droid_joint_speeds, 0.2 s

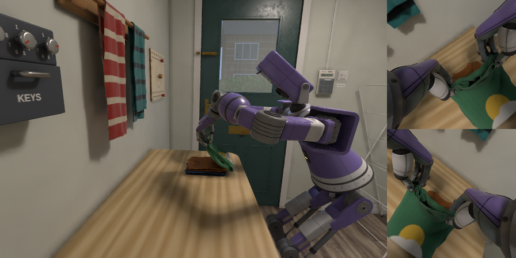R joints 120 38 -68 104 76 -90 57, 533 -77 172, -24 10 -97, 96 17 -22, 3, tips 17 38 124, 23 56 125, 4 56 124, -12 51 122. L joints 129 35 -80 101 80 -84 61, 540 53 172, -23 -10 -97, -97 14 22, 1, tips 15 -40 123, 20 -57 124, 4 -56 123, -12 -53 122. Torso joints 339. Base. Camera 555 1020 449, 6 -98 -21, -100 -6 2

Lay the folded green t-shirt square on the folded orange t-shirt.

[0.07, -0.14, -0.01, -0.31, 0.07, -0.06, -0.16, 1.00, 0.000, 0.000, 0.000, 0.000, 0.000, 0.000, 0.000, 0.000, 0.000, 0.000, 0.000, 0.000, 0.13, -0.09, -0.13, -0.29, 0.17, 0.05, -0.18, 1.00, 0.000, 0.000, 0.000, 0.000, 0.000, 0.000, 0.000, 0.000, 0.000, 0.000, 0.000, 0.000, -0.014, 0.000, 0.000, 0.00]
